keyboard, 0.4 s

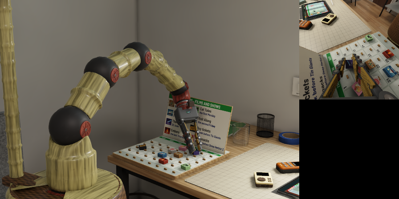R 188 735 1972, 22 77 -60, -94 0 -35, 25. Base. Camera 785, 0 26 97, 100 1 0

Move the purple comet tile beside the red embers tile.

> a25 r25 s13 q6 x9
